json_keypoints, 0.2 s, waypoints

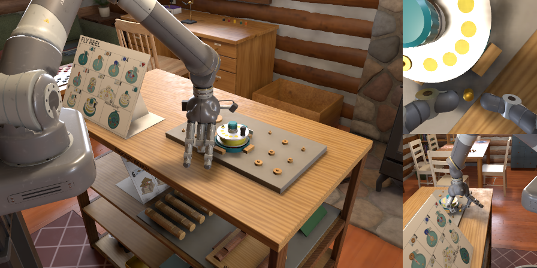R 504 159 31, -1 0 -100, -53 -85 0, 26, tips 0 -26 157, 30 122 159, 0 23 160, -30 122 159. Base. Camera 159 -704 629, 31 80 -51, 93 -38 -2
{"arm": {"points": [505.0, 159.2, 151.1, 516.5, 178.5, 31.0, 492.2, 139.4, 31.2], "thumb": [0.0, -25.8, 157.3], "index": [30.3, 122.0, 159.4], "middle": [0.0, 23.5, 159.5], "ring": [-30.3, 122.3, 159.2]}, "base": [0.0, 0.0, 0.000]}

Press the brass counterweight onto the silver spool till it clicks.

{"arm": {"points": [504.8, 159.4, 145.9, 516.1, 178.3, 25.8, 492.4, 140.1, 26.0], "thumb": [0.0, -23.7, 157.8], "index": [30.3, 124.9, 157.0], "middle": [0.0, 22.1, 160.1], "ring": [-30.3, 125.8, 155.7]}, "base": [0.0, 0.0, 0.001]}
